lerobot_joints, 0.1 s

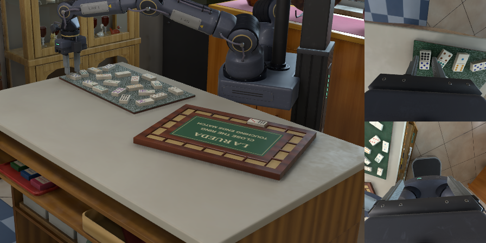R joints -52 16 -2 91 -12 89 52, 309 3 316, 0 0 -100, 0 -100 0, 110. L joints 11 66 3 32 -23 80 -29, 670 333 39, -1 0 -100, -39 -92 1, 33. Torso joints 482. Base. Camera -447 2178 713, 32 -87 -38, -93 -35 3
{"right_j1.pos": -52.4, "right_j2.pos": 15.8, "right_j3.pos": -1.9, "right_j4.pos": 90.7, "right_j5.pos": -12.1, "right_j6.pos": 89.4, "right_j7.pos": 52.3, "right_grip.pos": 100, "left_j1.pos": 10.8, "left_j2.pos": 66.3, "left_j3.pos": 3.3, "left_j4.pos": 31.8, "left_j5.pos": -23.1, "left_j6.pos": 79.7, "left_j7.pos": -28.9, "left_grip.pos": 30, "t1.pos": 482.0, "forward.pos": 0.0, "left.pos": 0.0, "turn_left.pos": 0.0}

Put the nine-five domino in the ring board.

{"right_j1.pos": -52.4, "right_j2.pos": 15.8, "right_j3.pos": -1.9, "right_j4.pos": 90.7, "right_j5.pos": -12.1, "right_j6.pos": 89.4, "right_j7.pos": 52.4, "right_grip.pos": 100, "left_j1.pos": 11.1, "left_j2.pos": 66.9, "left_j3.pos": 3.2, "left_j4.pos": 32.4, "left_j5.pos": -23.1, "left_j6.pos": 78.3, "left_j7.pos": -28.7, "left_grip.pos": 30, "t1.pos": 482.1, "forward.pos": 0.0, "left.pos": 0.0, "turn_left.pos": 0.0}
